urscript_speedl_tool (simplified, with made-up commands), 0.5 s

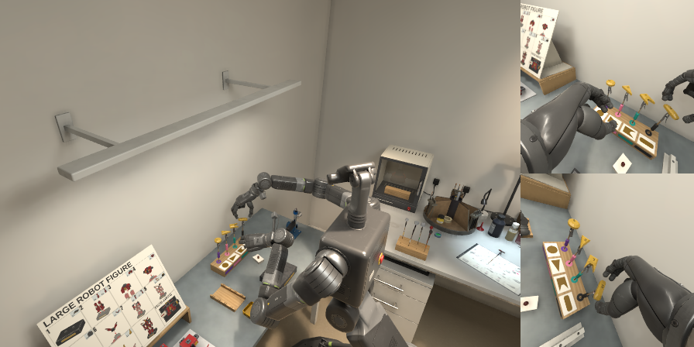R -84 996 1350, -3 100 -1, -99 -3 -12, 52, tips 15 13 124, 24 80 125, 6 80 125, -10 41 61, -22 40 57. L -52 1004 1166, -28 68 68, 95 11 28, 23, tips 15 -28 124, 23 -66 125, 6 -66 126, -10 -40 66, -21 -39 60. Base. Camera 1961, 0 48 87, 100 0 0

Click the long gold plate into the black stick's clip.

right: speedl(in_tool([-0.014, -0.163, -0.007, -0.45, -0.01, 0.04]), a=5)
right: rq_move(116)
right: set_thumb([0.000, 0.000, 0.000])
right: set_index([0.000, 0.000, 0.000])
right: set_middle([0.000, 0.000, 0.000])
right: set_ring([0.000, 0.000, 0.008])
right: set_little([0.000, -0.002, 0.002])
left: speedl(in_tool([0.000, 0.001, -0.001, 0.00, 0.00, 0.00]), a=5)
left: rq_move(193)
left: set_thumb([0.000, 0.000, 0.000])
left: set_index([0.000, 0.000, 0.000])
left: set_middle([0.000, 0.000, 0.000])
left: set_ring([0.000, 0.000, 0.000])
left: set_little([0.000, 0.000, 0.000])
set_base([0.000, 0.000, 0.000])
